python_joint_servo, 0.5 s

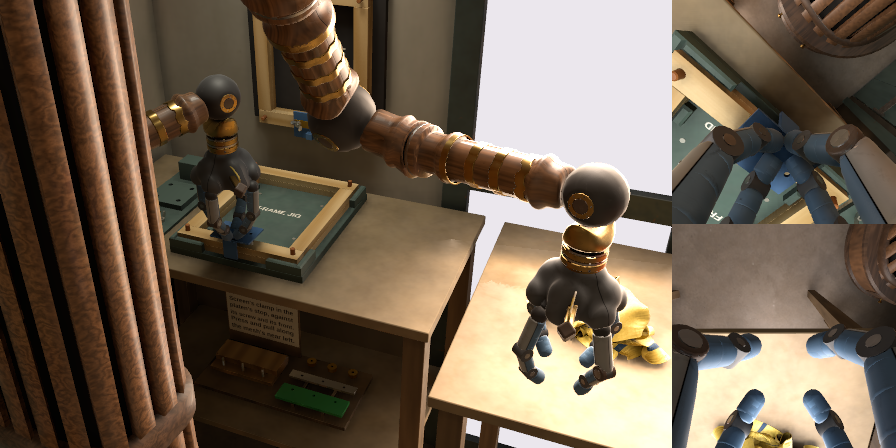R joints -17 39 112 114 145 95 25, 267 -607 137, 0 0 -100, 63 77 0, 65, tips 0 -42 179, 42 0 179, 0 42 179, -42 0 179. L joints -30 -11 6 113 1 -102 31, 416 90 86, -1 0 -100, -100 -10 1, 10, tips 0 14 178, 14 0 179, 0 -16 179, -16 0 179. Torso joints 604. Base. Camera -626 -723 895, 75 41 -52, 48 -88 -1
right.servo_j([-0.297, 0.677, 1.963, 1.986, 2.522, 1.664, 0.428])
right.gripper.move(0.065)
right.move_thumb(0.000, -0.042, 0.179)
right.move_index(0.042, 0.000, 0.179)
right.move_middle(0.000, 0.042, 0.179)
right.move_ring(-0.042, 0.000, 0.179)
left.servo_j([-0.532, -0.197, 0.096, 1.970, 0.026, -1.774, 0.540])
left.gripper.move(0.010)
left.move_thumb(0.000, 0.014, 0.178)
left.move_index(0.014, 0.000, 0.179)
left.move_middle(0.000, -0.016, 0.179)
left.move_ring(-0.016, 0.000, 0.179)
torso.move(0.604)
base.move(0.000, 0.000, 0.000)

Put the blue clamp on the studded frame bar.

right.move_index(0.041, 0.000, 0.179)
left.servo_j([-0.538, -0.209, 0.088, 1.969, 0.004, -1.741, 0.550])
left.gripper.move(0.000)
left.move_thumb(0.000, 0.003, 0.172)
left.move_index(-0.004, 0.000, 0.167)
left.move_middle(0.000, 0.002, 0.168)
left.move_ring(0.003, 0.000, 0.168)
